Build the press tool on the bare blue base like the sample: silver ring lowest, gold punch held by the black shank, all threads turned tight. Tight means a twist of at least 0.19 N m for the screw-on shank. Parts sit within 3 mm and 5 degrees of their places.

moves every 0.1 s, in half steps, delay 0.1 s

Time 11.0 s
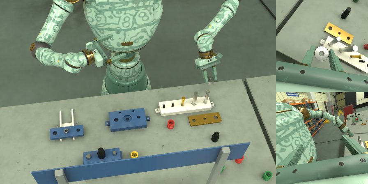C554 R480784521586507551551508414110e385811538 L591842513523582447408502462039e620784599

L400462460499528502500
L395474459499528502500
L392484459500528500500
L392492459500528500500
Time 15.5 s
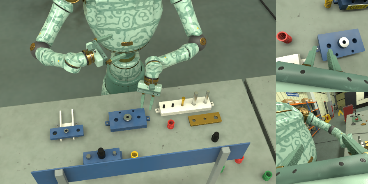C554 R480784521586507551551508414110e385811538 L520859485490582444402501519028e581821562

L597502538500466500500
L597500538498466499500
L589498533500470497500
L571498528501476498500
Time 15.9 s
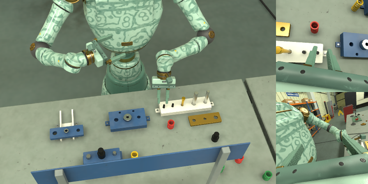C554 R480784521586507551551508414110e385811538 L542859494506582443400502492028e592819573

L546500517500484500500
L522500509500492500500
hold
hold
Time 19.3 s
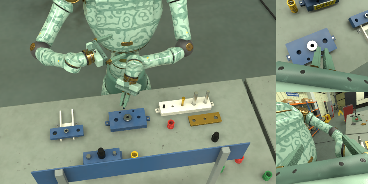C554 R480784521585507551551508414110e385811538 L483856482475584451413503549008e557819547

L484528500
L499510502
hold
hold
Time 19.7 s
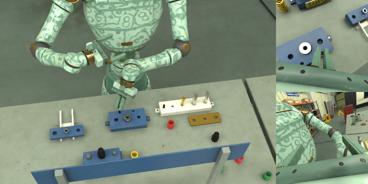C554 R480784521586507551551508414110e385811538 L481860482473583451415502552008e556819547

L502510501
L502520501
L502520501
L500516500
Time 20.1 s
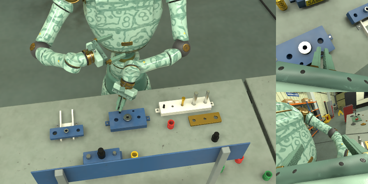C554 R480784521586507551551508414110e385811538 L481864482473583451415502552008e556820548

hold
hold
L502500501
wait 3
L500516500
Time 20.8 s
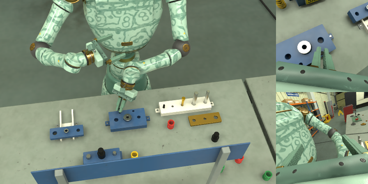C554 R480784521586507551551508414110e385811538 L481864482473583451415502552008e556820549

L500530500
L500522500
hold
hold
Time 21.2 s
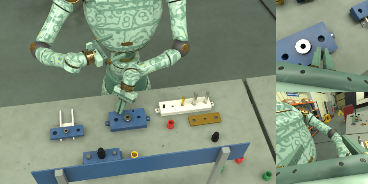C554 R480784521586507551551508414110e385811538 L482868482473583451415502552008e555821549

hold
L500502500500500500513
hold
hold
hold
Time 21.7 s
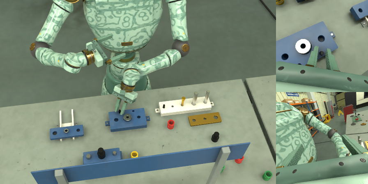C554 R480784521586507551551508414110e385811538 L482869482473583451415503552021e555821549

L500486500e499502502
L502464501
L517454505500494500500
L549458508500486500500
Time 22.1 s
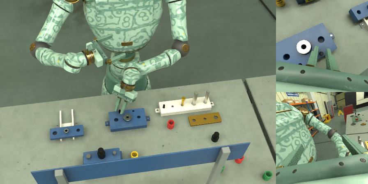C554 R480784521586507551551508414110e385811538 L482864482473583451414502551021e557821549

L575472515500478500503
L590486518500476500500
L596496518500476500503
L598502519500474500500e562508544
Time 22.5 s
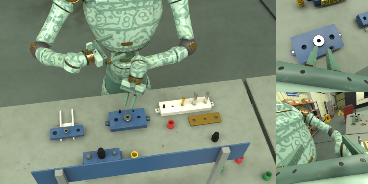C554 R480784521586507551551508414110e385811538 L498859486480583447407502538028e570822555

L599504521500474500500e558508549
L599504521500474500500
L599504521500474500500
L599504521501474498500
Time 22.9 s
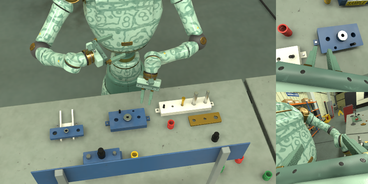C554 R480784521586507551551508414110e385811538 L519859491491582444402502519027e583822565

L589502520501476498500
L571502517500482500500
L546500508498488499500
L520500504
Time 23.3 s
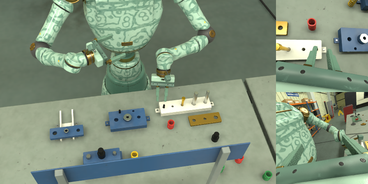C554 R480784521586507551551508414110e385811538 L537859495499582443400502504027e592819573

hold
hold
hold
L498518485
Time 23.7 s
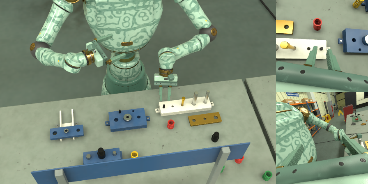C554 R480784521586507551551508414110e385811538 L538859495501582443400503503027e592819573

L495536472
L496542478
L498540490
L500524500
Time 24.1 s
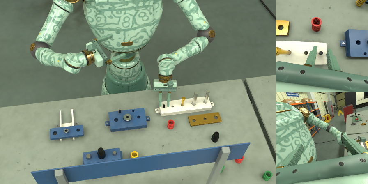C554 R480784520586507551551508414110e385811538 L538868491501582443400503503027e589821571

L502508501
hold
L500500500500500500473
hold
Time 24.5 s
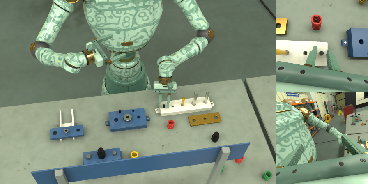C554 R480784521586507551551508414110e385811538 L538869491501582443400503503026e589821572

hold
hold
hold
hold
L500476500
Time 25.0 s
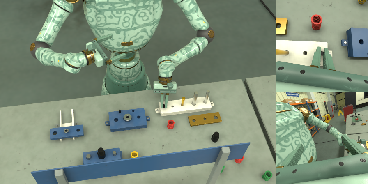C554 R480784521586507551551508414110e385811538 L538869491501582443400503503009e589821572

L497452500
L480442498500506500500
L457446494502512501500
L431456490500518500500e464504463
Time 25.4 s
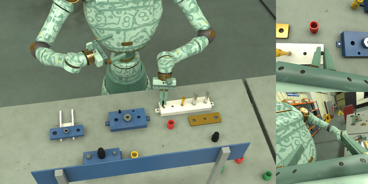C554 R480784521586507551551508414110e385811538 L533858490498582443400502507009e588819567

L411468489500522500500e448510459
L401478488500524500500
L399486488500524500500
L399498488500524500500
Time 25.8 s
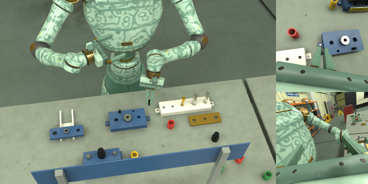C554 R480784521585507551551508414110e385811538 L510853486488583445403503526009e576821558

L406510489499522502500
L436526494499516502500
L469538499499510502500
L492528501
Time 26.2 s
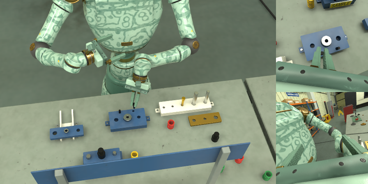C554 R480784521585507551551508414110e385811538 L498859485482582446407503536009e567821554

hold
hold
hold
L502510501
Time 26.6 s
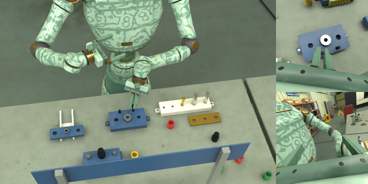C554 R480784521586507551551508414110e385811538 L498860485481582446407502536009e567822554

L502518501
L500520503
L499516502
L500508500
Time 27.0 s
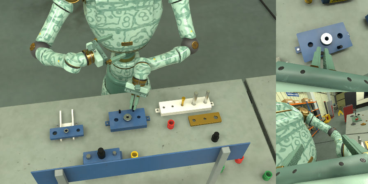C554 R480784521586507551551508414110e385811538 L498864485481582446407502536009e567823555

hold
hold
L500516500
L500530500
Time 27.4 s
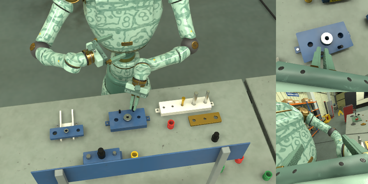C554 R480784521586507551551508414110e385811538 L499866485481582446407502536009e567823555

L499522502
Le496506505
hold
hold
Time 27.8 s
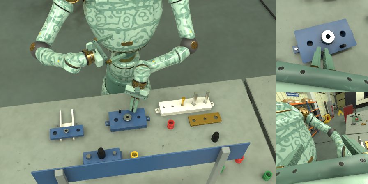C554 R480784521586507551551508414110e385811538 L499868485482582446407503536009e566824556

R482508487498516506500 L500502500503502500513
R463516473494534513500 L500498500
R446522461491548519500 L500476500500498500500
R438526456490556523500 L506450502499494502500
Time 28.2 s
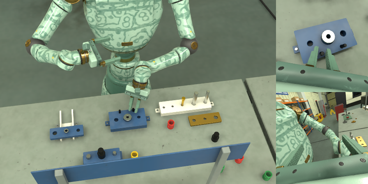C554 R471788514595518526524508403110e375808545 L499865485482583447407502536022e567823555

R435528453493558526500 L542444507500484500500
R433528452496560526500 L577450512500474500507
R432528453499560526500 L597458516500468500500e549500532
R429528454502558525500 L606466519501464498507e551500536
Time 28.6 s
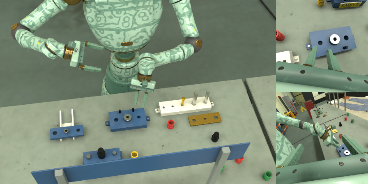C554 R458794504593535487484506402110e358796561 L512855487490582444402502520029e575822559

R426528454504558525500e454420550 L609472519501464498500e553496536
R423530454509560524500e463414539 L612476518498464499506
R424528457511560523500e473416527 L613476520498464499500
R424528460514558523500e484430512 L612476521501464498500
